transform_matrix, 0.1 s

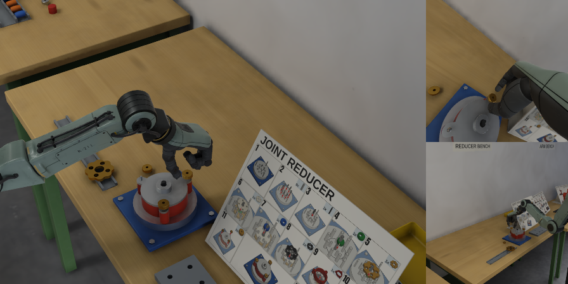R 628 297 930, 0 0 -100, 76 65 -1, 21, tips 20 28 148, 20 84 150, 8 52 89, -14 48 80. Base. Camera 845 -795 1975, -11 75 -66, 99 14 0
matrix: -0.646 0.763 -0.004 0.628 0.763 0.646 -0.005 0.297 -0.001 -0.006 -1.000 0.930; gripper: 0.021; thumb: 0.020 0.028 0.148; index: 0.020 0.084 0.150; middle: 0.008 0.052 0.089; ring: -0.014 0.048 0.080
base: 0.000 0.000 0.000

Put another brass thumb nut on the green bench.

matrix: -0.646 0.763 -0.003 0.628 0.763 0.646 -0.004 0.297 -0.001 -0.005 -1.000 0.918; thumb: 0.019 0.027 0.149
base: 0.000 0.000 -0.001
